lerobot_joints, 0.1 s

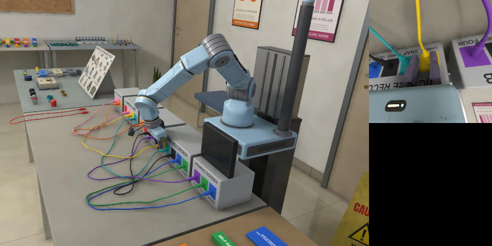R joints -37 56 -48 109 29 67 124, 501 36 58, -26 1 -97, 0 -100 -1, 24. Torso joints 559. Base. Camera 1020 1116 630, -48 -80 -37, -87 49 7
{"j1.pos": -36.6, "j2.pos": 55.6, "j3.pos": -47.8, "j4.pos": 108.5, "j5.pos": 28.8, "j6.pos": 66.6, "j7.pos": 124.3, "grip.pos": 34, "t1.pos": 559.2, "forward.pos": 0.0, "left.pos": 0.0, "turn_left.pos": 0.0}

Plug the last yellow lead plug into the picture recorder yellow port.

{"j1.pos": -36.5, "j2.pos": 55.1, "j3.pos": -48.2, "j4.pos": 108.2, "j5.pos": 27.8, "j6.pos": 67.4, "j7.pos": 124.3, "grip.pos": 34, "t1.pos": 559.2, "forward.pos": 0.0, "left.pos": -0.1, "turn_left.pos": 0.0}
